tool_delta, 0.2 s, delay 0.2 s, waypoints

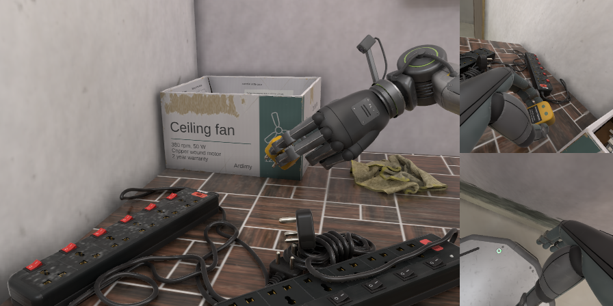R 1045 599 579, -44 78 -45, 21 58 79, 114, tips 18 -13 147, 25 124 148, 5 125 149, -15 125 145, -33 123 122. L 92 216 688, -67 61 42, 54 0 84, 36, tips 18 -29 148, 28 -83 149, 7 -83 149, -12 -50 67, -26 -49 61. Camera 1048, -1 30 95, 100 3 0

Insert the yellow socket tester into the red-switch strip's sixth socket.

R500500500 L557433496499473501485t503464488i498518495m499518493r499500499l501500500
